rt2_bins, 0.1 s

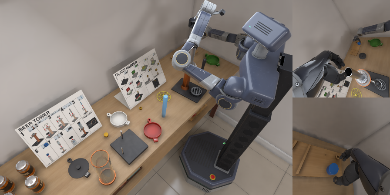R 521 -635 90, 0 0 -100, 79 -61 0, 64, tips 15 8 124, 24 86 126, 6 87 125, -10 40 66, -22 39 60. L 404 -162 510, 0 0 -100, -61 79 0, 20, tips 15 -29 124, 23 -64 125, 6 -64 125, -10 -40 66, -21 -39 59. Base. Camera 118 974 1196, 32 -57 -76, -87 -50 0

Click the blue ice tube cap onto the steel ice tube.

0 129 128 121 128 128 128 85 128 128 128 128 128 128 128 128 128 128 128 128 128 128 128 128 128 128 128 128 128 201 128 128 128 128 128 128 128 128 128 128 128 128 128 128 128 128 128 128
